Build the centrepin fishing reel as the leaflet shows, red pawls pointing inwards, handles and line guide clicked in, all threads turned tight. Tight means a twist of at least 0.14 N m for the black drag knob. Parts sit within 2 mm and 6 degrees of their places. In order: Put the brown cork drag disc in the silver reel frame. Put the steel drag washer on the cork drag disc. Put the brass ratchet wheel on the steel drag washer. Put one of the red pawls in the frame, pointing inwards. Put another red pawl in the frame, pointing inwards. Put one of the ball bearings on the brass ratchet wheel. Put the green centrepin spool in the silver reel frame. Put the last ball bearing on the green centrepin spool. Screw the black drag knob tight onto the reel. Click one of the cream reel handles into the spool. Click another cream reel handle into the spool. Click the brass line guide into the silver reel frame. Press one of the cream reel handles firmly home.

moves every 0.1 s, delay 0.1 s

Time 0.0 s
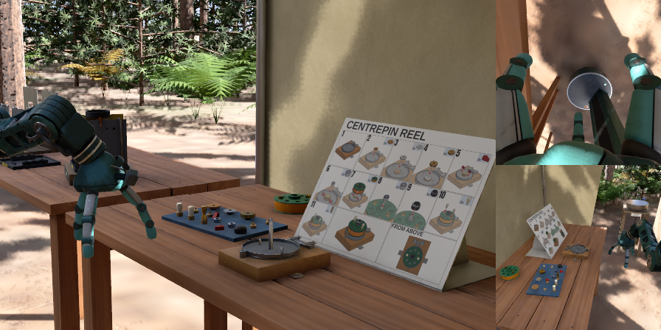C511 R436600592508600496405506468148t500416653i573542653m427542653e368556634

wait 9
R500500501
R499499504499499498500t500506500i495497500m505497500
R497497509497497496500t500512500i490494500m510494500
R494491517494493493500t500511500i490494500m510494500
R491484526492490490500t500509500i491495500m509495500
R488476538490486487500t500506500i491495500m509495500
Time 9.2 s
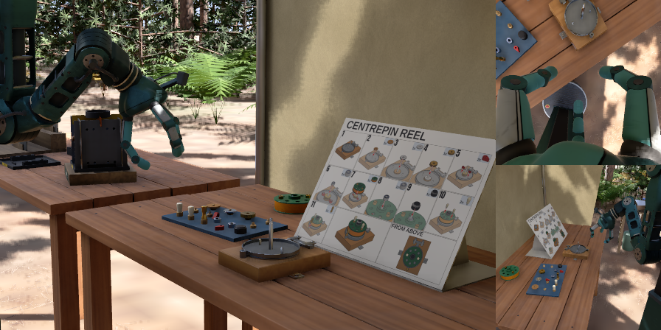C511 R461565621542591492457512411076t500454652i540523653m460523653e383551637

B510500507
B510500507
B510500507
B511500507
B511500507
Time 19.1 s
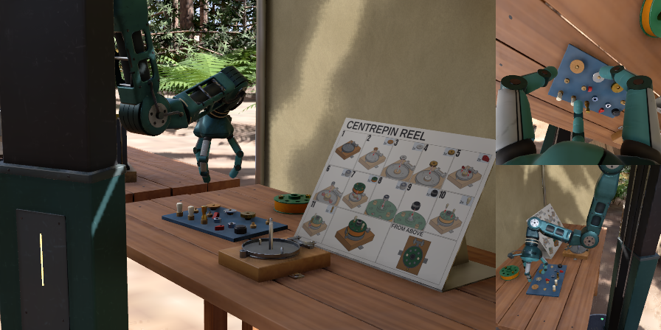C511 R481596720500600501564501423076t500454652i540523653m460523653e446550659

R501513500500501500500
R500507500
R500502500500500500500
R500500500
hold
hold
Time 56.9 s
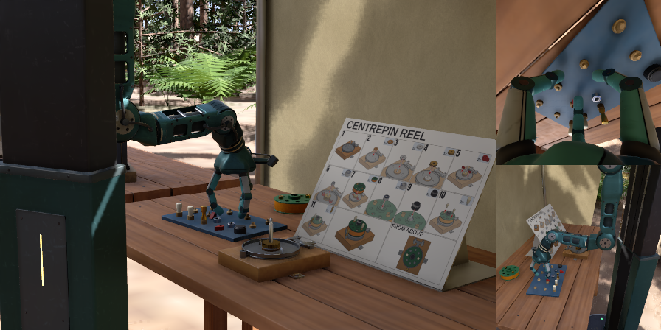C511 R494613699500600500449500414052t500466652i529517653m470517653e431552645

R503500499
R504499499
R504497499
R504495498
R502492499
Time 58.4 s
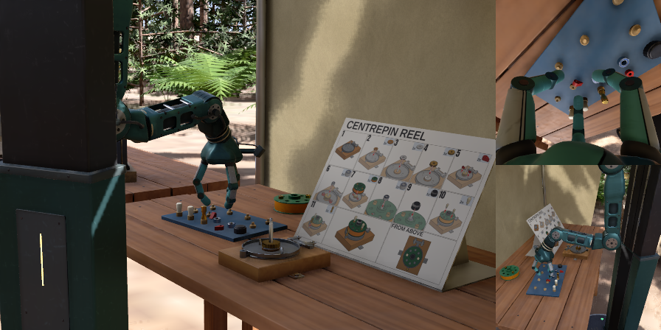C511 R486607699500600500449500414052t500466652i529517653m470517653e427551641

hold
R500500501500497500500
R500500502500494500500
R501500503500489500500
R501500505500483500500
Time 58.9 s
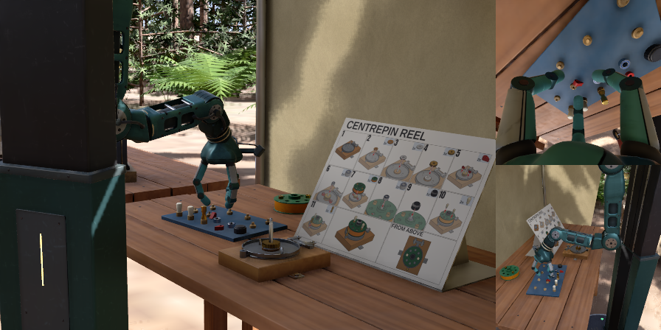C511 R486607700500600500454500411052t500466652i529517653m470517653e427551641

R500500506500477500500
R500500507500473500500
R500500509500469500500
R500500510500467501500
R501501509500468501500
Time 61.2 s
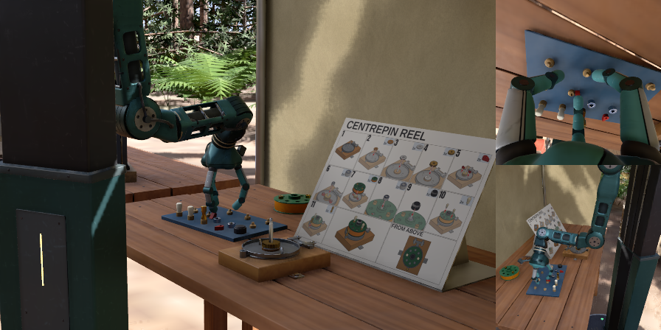C511 R486611708500600500548500412051t500466652i529517653m471517653e442551652

R503501498
R504501498m499501500
R505501498
R505501498
R504502498m498501501
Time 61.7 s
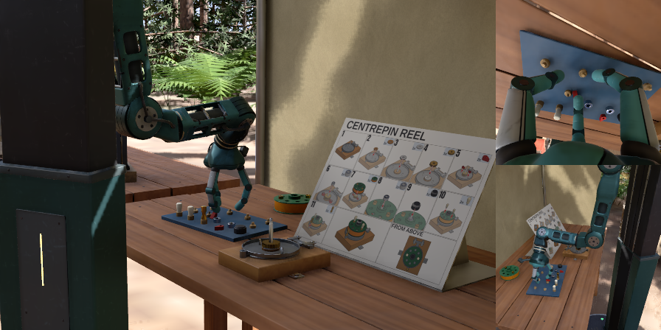C511 R487611707500600500548500412051t500466652i529517653m471517652e442551653

R504502498
R504502498
R504501498
R504500498m501500500
R504498498
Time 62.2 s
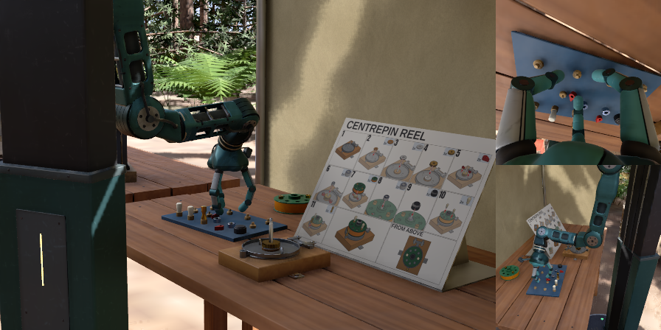C511 R489612706500600500548500413052t500466652i529517653m470518653e444551653

R504496498
R504493498
R502490499
R498487500
R490489497
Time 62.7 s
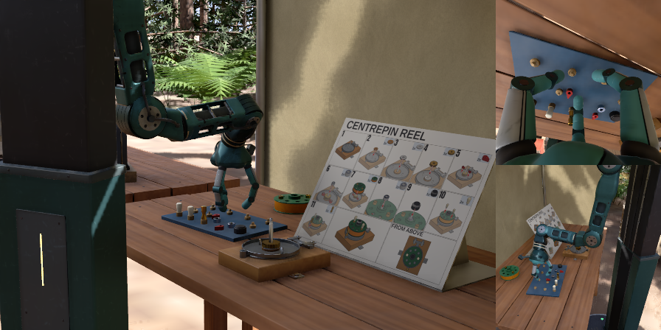C511 R491609705500600500548500412052t500466652i529517653m470517653e444551653

R483492493
R487496494
R495498497
hold
hold
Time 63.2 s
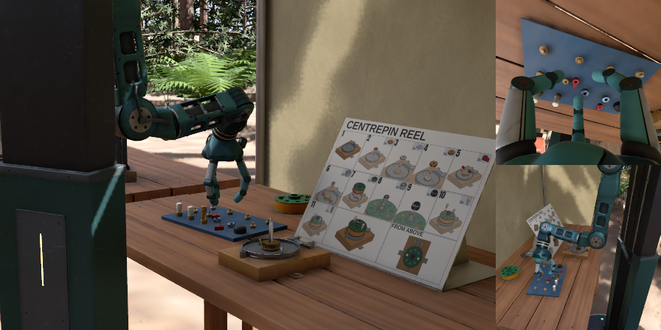C511 R486606703500600500548500413052t500466652i529517653m470517653e440551651

hold
hold
hold
R499500500500502500500t500502500i497498500m503498500
R499500500500506500500t500505500i495497500m505497500
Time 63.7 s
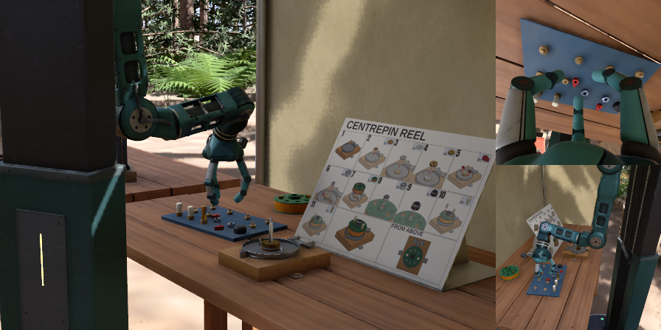C511 R486606703500600500548500412052t500466652i529517653m470517653e440551651

R499500499500511500500
R498500498500516500500t500505500i495497500m505497500
R497500497500522500500t500505500i495497500m505497500
R496501497500528500500i495497500m505497500
R496501497501531500500t500504500i495497500m505497500
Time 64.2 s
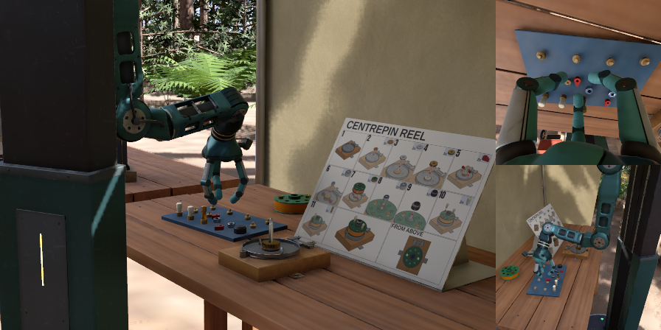C511 R486606702500600500526500403037t500473652i523513653m477513653e436552648

R496501497501532500500t500504500i495497500m505497500
R496503497500530500500t500504500i495497500m505497500
R496505497500526499500t500504500i495497500m505497500
R498506498500521499500t500504500i495497500m505497500
R498506499500516500500t500504500i495497499m505497499
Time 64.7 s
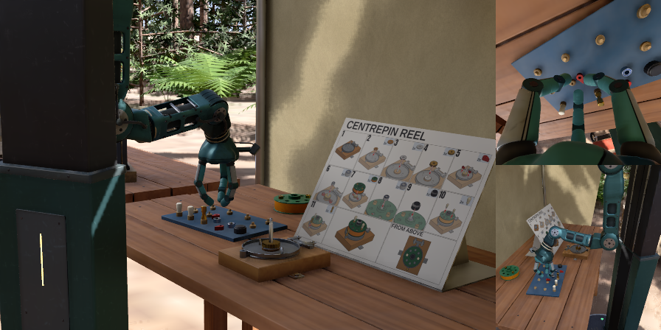C511 R484607700500600500472500404022t500479652i516509653m484509653e428551642

R498506499500509500500t500505500i495497499m505497499
R499505499500504500500t500505500i495497500m505497500
Rt500505500
Rt500505500i496498500m504498500
Rt500505500i495497500m505497500
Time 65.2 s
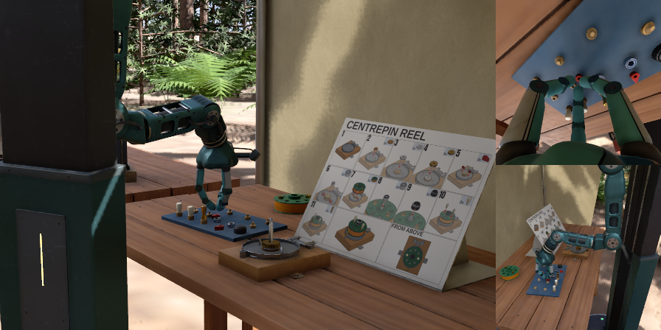C511 R483610700500600501457500410007t500486652i509505653m491505653e426551640

Rt500505500m505497500
Rt500505500
Rt500505500
Rt500503499i494496497m506496497
Rt500504498i492495496m508496496
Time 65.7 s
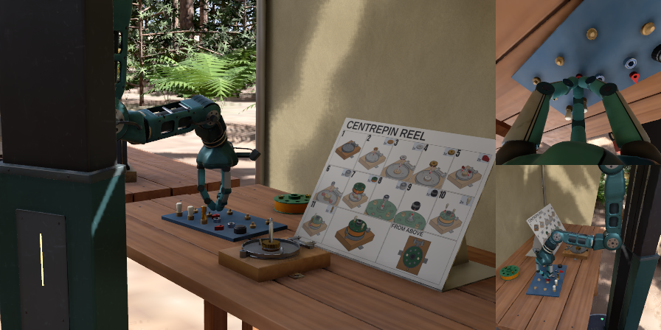C511 R483610700500600501457500410000t500492654i507504654m493504654e426551640

Rt500504497i493496496m507496496
Ri493496496m507496496
Rt500505498
Ri493496496
hold
R500502500
R500504499
R500506499i494496496
R500508500m506496496
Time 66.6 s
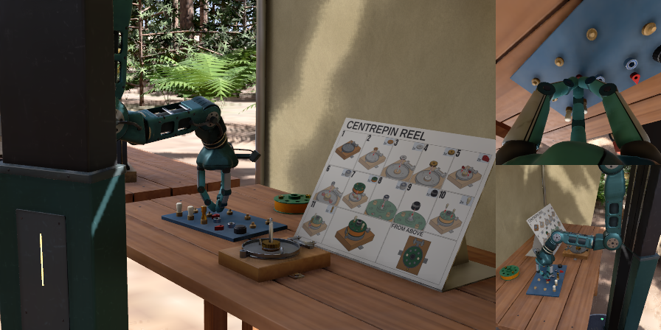C511 R483611700500600501457501410000t500492653i506504654m494504654e426551640

R500507500
R500504500
R500504499500494500500
R500504499499488500500t500504497
R501504499499485500500
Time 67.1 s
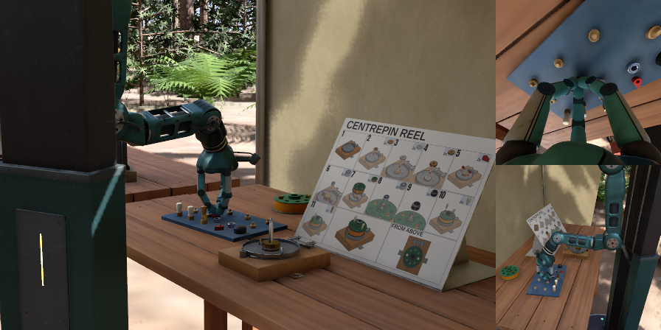C511 R483612700500600501462501407000t500492653i506504653m494504653e426551640

R501503499500484501500t500504498
R501503499500483501500i495497497m505497497
R501503499500483500500
R501503498500484500500t500504498
R501503498499484500500m505497497
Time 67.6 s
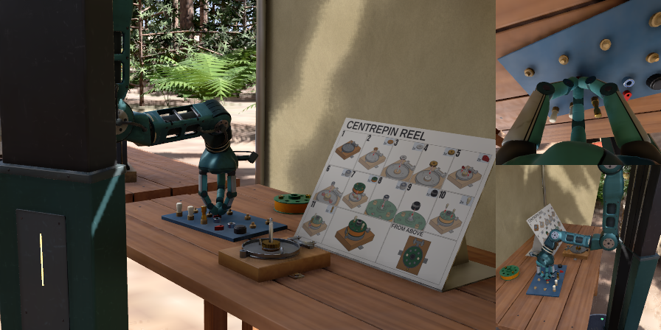C511 R484612699500600501490501400000t500492653i506504653m494504653e428551643

R501503499499484500500i495497497
R501503499500484501500
R501503499500484501500i495497497m504498497
R501503499500485500500
R500502499500490500500
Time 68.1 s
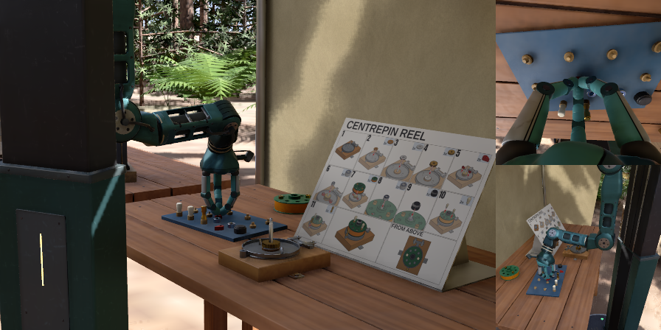C511 R485613699500600500519500402000t500492653i507504653m494504652e432552646

Rt500503498
R500499499i496497497
R500496499
R500496500
hold
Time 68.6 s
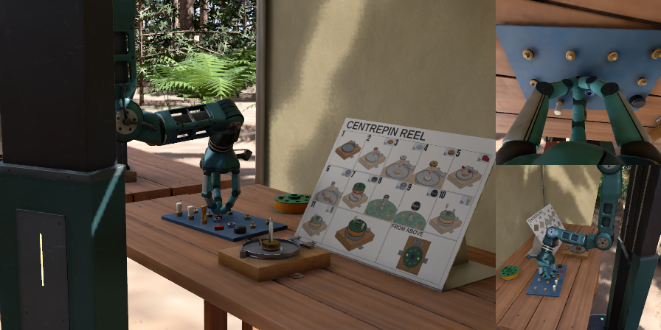C511 R485612699500600501525501403000t500492652i507504653m493504652e433552646

hold
R500499500499503500500
R500498500500506500500t500498499i501501498m499501499
R500497500500509500500t500489500i510506500m489506500
R500496500500512500500t500484500i516510500m483510500
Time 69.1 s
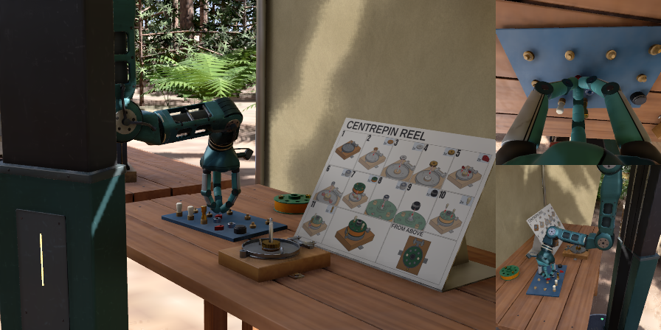C511 R485611699500600500519500402001t500491652i508504652m492504652e433552646

R500496500500514500500t500486501m485509501
R500497500500513500500m491505501
R500498500500510500500
R500498500500508500500i501500500
Rm501500500
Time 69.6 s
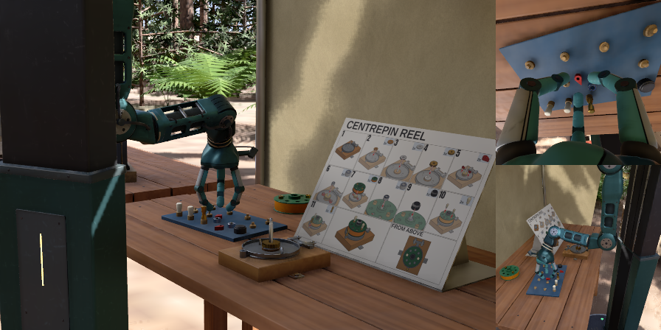C511 R485609699499600500497500400036t500475653i523513652m477513653e430551644

hold
Ri499499500
hold
hold
Rm501500500
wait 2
R500500501500503500500
R500500501500506500500
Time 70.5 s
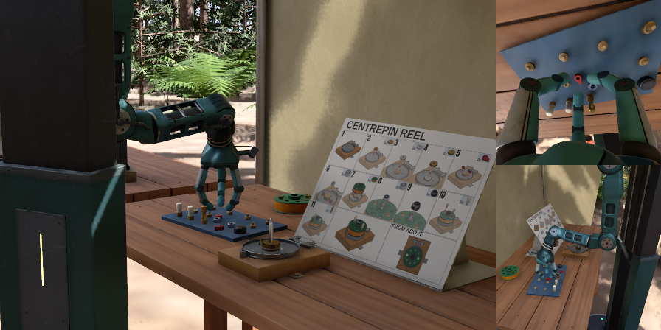C511 R485609699500600500495500400034t500475653i522513652m478513652e429551644

R500500500500511500500
R500500500500515500500
R499500500500518500500
R499500500500518499500
R500500500500516499500
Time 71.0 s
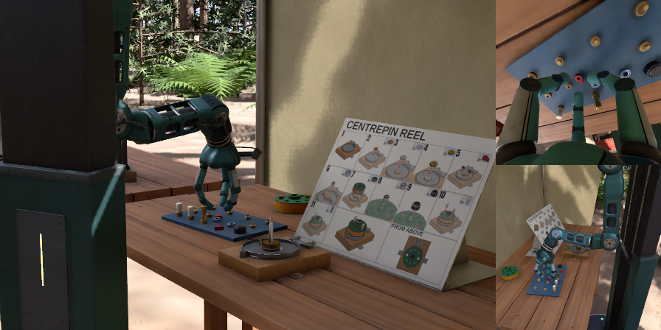C511 R484609699499600500470500405034t500475653i522513652m478513652e428551642

R500500501500513500500
R500500500500508500500
R500500500
hold
R500500500500500500500
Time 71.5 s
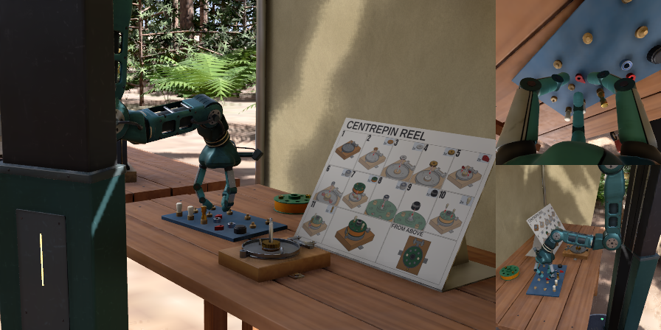C511 R485609699500600500455500411034t500475653i522513652m478513652e426551640

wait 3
R500505500t500505500i496498500m504498500
R500509500
R500511500t500505500i496498500m504498500
R500510500t500505500i496498500m504497500
R500508500t500505500i496498500m504498500
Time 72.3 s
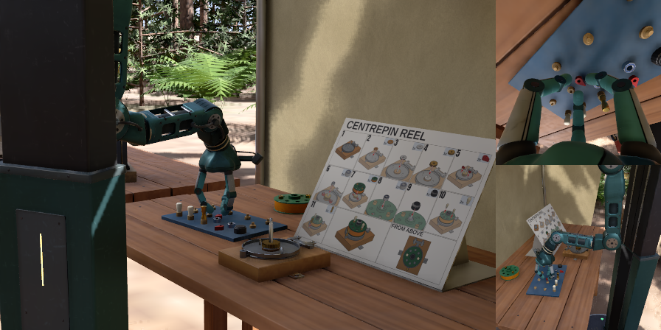C511 R485612699500600500455500411026t500480653i519511652m482511652e426551640

R500504500t500505500i496498500m504497500
Rt500505500i496498500m505497500
Rt500505500i496498500
Rt500505500i496498500m505497500
Rt500505500i495497500m505497500
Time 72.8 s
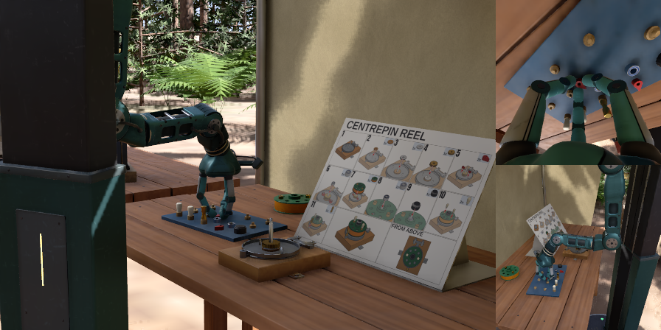C511 R485614699500600500455500411012t500487653i514508653m488507653e427551640

Rt500503498i496497497m505497497
Rt500508495i489494493m511494493
R500499500t500513492i483490488m517490488
R500497500t500514492i482490489
R500497499t500509495i486492492m512493492
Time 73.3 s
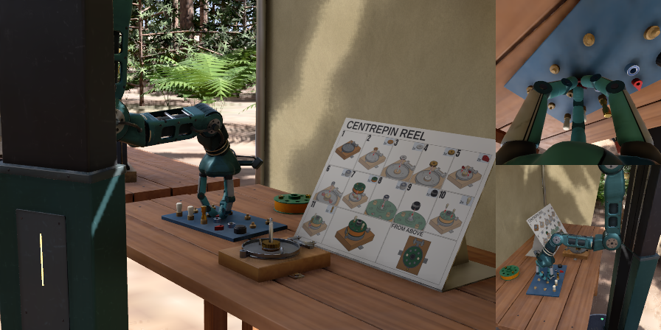C511 R485614699500600500455500411004t500492651i511506651m492505651e427551640

Rt500508495i486492491m513492491
hold
hold
R504491498502496497500
R508480495504492494500
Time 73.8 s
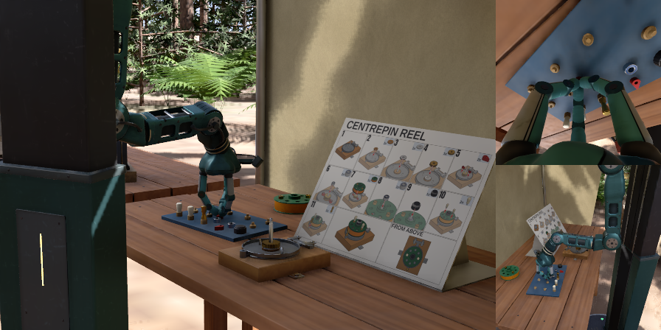C511 R485613699500600500455500411000t500494650i509505651m492504651e426551640

R512472492506489491500
R515467489506485487500
R519468486506481483500
R522471485505478480500
R524479484503476478500
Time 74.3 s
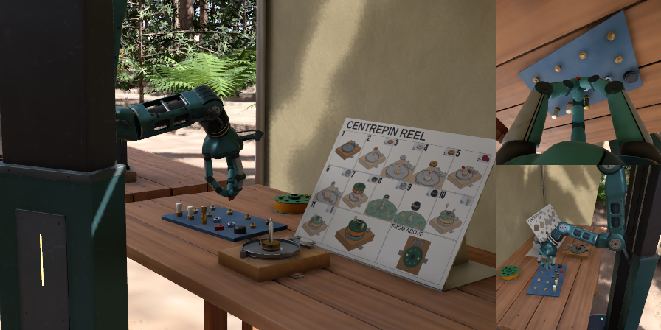C511 R492599694518598512479516404000t500494650i509505651m492504651e420550639

R524487483500476477500
R524494482497477477500
R523498482493477477500
R523501482489478477500
R522501482486478478500
